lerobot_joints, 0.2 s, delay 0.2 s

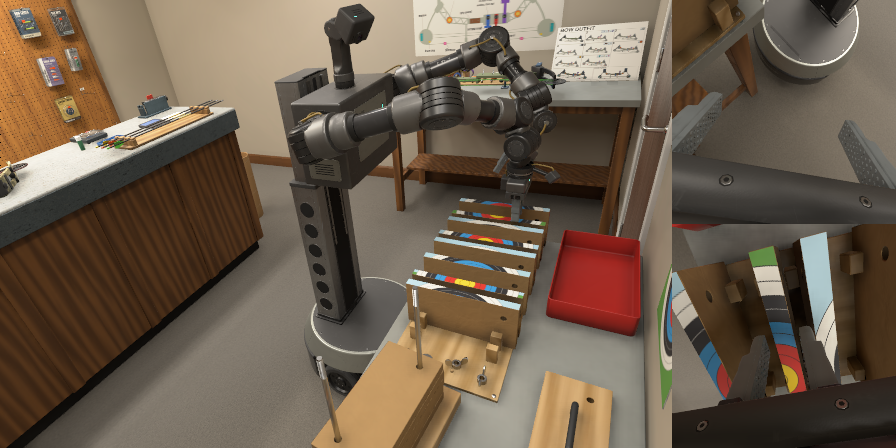R joints 108 -1 -123 74 -62 26 -14, 590 -53 141, 0 0 -100, 0 -100 0, 30. L joints 112 23 -143 88 -38 53 -166, 500 217 125, -44 -30 -85, -57 82 0, 110. Torso joints 643. Base. Camera 761 -1162 785, -51 70 -50, 85 51 -14
{"right_j1.pos": 108.1, "right_j2.pos": -1.2, "right_j3.pos": -123.1, "right_j4.pos": 74.0, "right_j5.pos": -62.2, "right_j6.pos": 26.2, "right_j7.pos": -13.9, "right_grip.pos": 27, "left_j1.pos": 112.0, "left_j2.pos": 22.7, "left_j3.pos": -143.3, "left_j4.pos": 88.0, "left_j5.pos": -38.3, "left_j6.pos": 53.2, "left_j7.pos": -166.3, "left_grip.pos": 100, "t1.pos": 643.3, "forward.pos": 0.0, "left.pos": 0.0, "turn_left.pos": 0.0}

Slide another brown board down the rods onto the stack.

{"right_j1.pos": 104.3, "right_j2.pos": -1.5, "right_j3.pos": -124.1, "right_j4.pos": 73.0, "right_j5.pos": -60.6, "right_j6.pos": 23.3, "right_j7.pos": -13.9, "right_grip.pos": 27, "left_j1.pos": 112.0, "left_j2.pos": 22.7, "left_j3.pos": -143.3, "left_j4.pos": 88.2, "left_j5.pos": -38.3, "left_j6.pos": 53.2, "left_j7.pos": -166.3, "left_grip.pos": 100, "t1.pos": 643.3, "forward.pos": 0.0, "left.pos": 0.1, "turn_left.pos": 0.0}
